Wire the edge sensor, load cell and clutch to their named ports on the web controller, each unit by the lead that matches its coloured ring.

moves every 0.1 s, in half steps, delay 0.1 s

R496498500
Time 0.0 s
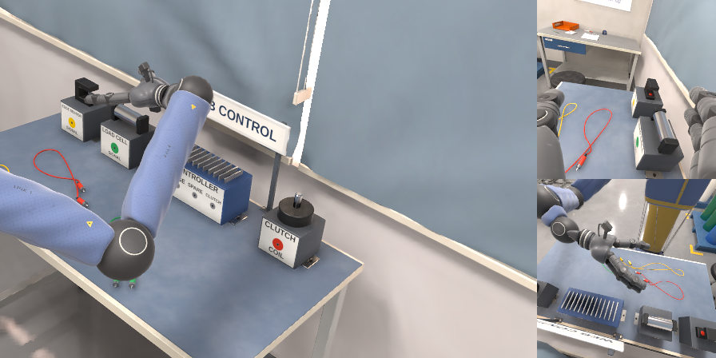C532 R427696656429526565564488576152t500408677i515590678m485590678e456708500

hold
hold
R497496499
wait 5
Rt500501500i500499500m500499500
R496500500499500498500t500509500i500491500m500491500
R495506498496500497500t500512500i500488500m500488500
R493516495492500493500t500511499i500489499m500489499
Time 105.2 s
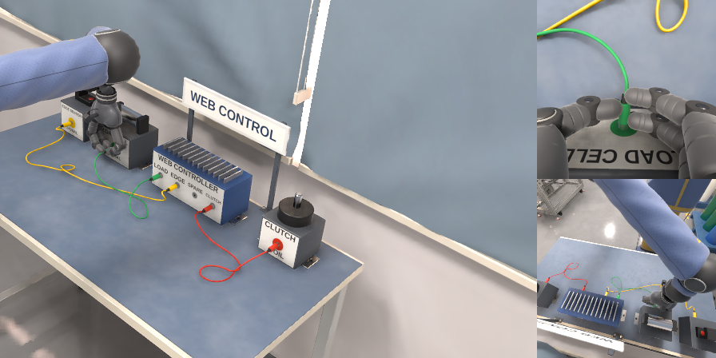C532 R412766689501600501425500566003t500484658i515507661m485512659e433645588

R495498498
hold
hold
Rt500517490
Rt500512493i500491493m500493496
Rt500502498i500503497m500501499
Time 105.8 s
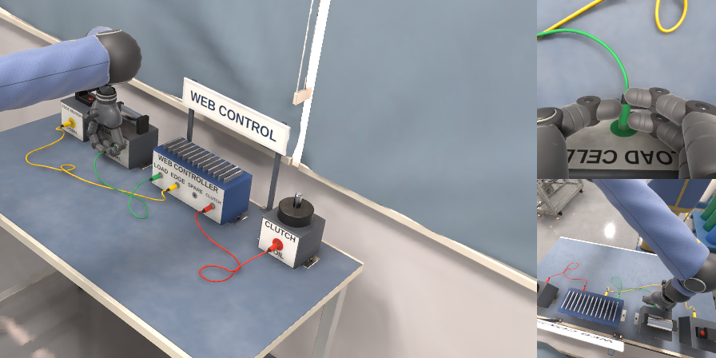C532 R412766689501600501425500566003t500484658i515507662m485512659e434645588

Rt500495501i500511499m500507501
Rt500494501i500512499m500508501
Rt500494501i500510499m500508501
Rt500497500i500504500m500503500
Rt500500499
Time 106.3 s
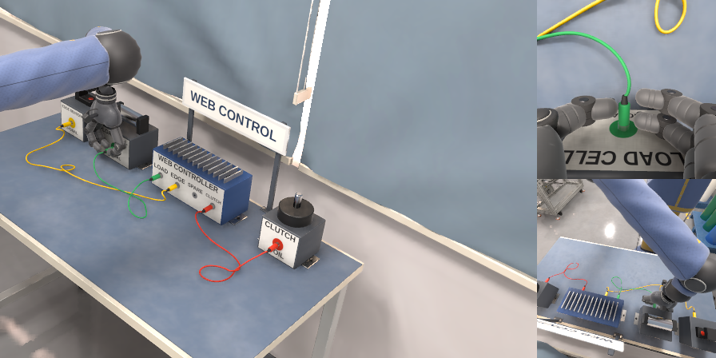C532 R411766689501600501425500566020t500478659i515520660m485520660e434645588

Rt500501500m500499500
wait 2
R497494499t500492500i500508500m500508500
R496492497t500484502i500517504m500517504
R495486494t500483508i500517508m500517508
R490478489503500501500t500487508i500512507m500512507
R485468478506500499500i500506505m500506505
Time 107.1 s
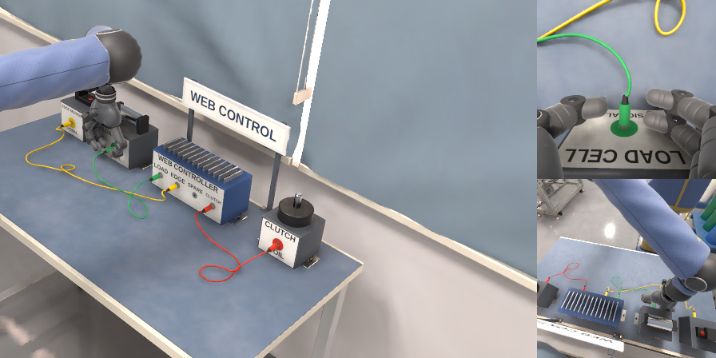C532 R411764688501600501425500566052t500462664i515537666m485536666e435644586

R481460465511500495500t500498502m500503502e533472457
R473452449519500493500t500498502i500501501
R468446438524500490500t500499500
R463444429532500489500t500500499
R460446426536500487500
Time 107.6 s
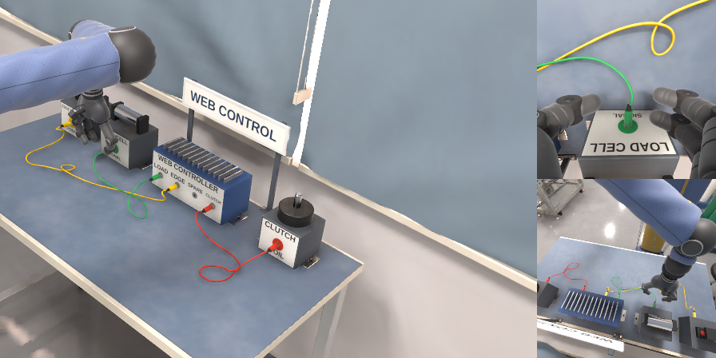C532 R405753676508598518425494565061t500457668i515541669m485540669e448636567

R463448429536500487500e544476416
R464452435534500488500
R470460448527500491500
R476470460521500492500
R486482476513500496500
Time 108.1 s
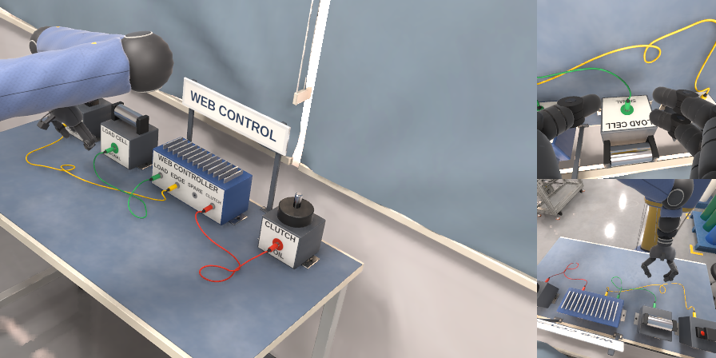C532 R396740660519587547423483562060t500458667i515541669m485540669e456631550

R489490487505500497500
R495494494502500499500
hold
hold
hold
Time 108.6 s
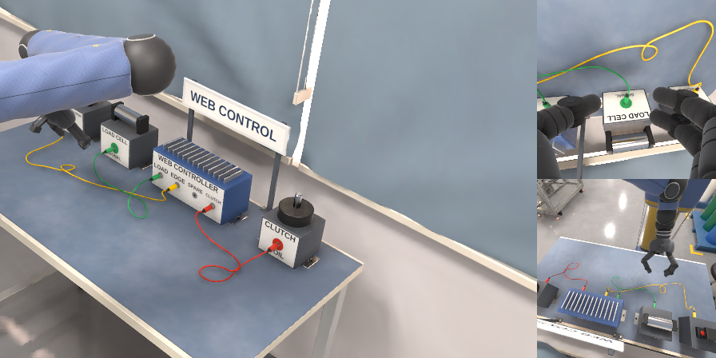C532 R395738657520584551423482561060t500458667i515541669m485540669e457631548

hold
hold
hold
hold
hold
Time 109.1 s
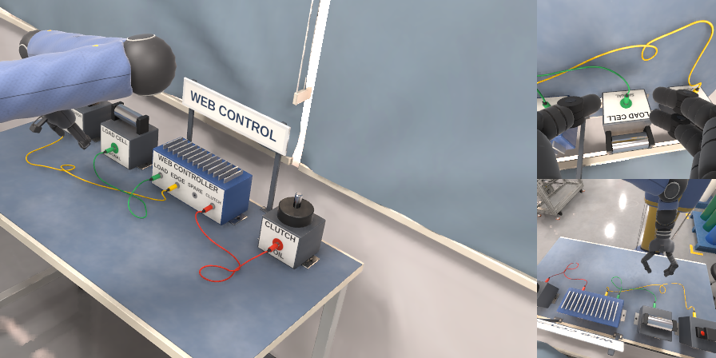C532 R395738657520584551423482561060t500458667i515541669m485540669e457631548

hold
hold
hold
hold
hold
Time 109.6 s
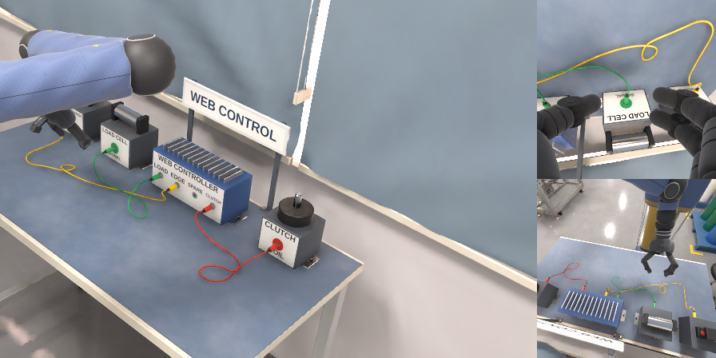C532 R395738657520584551423482561060t500458667i515541669m485540669e457631548

done
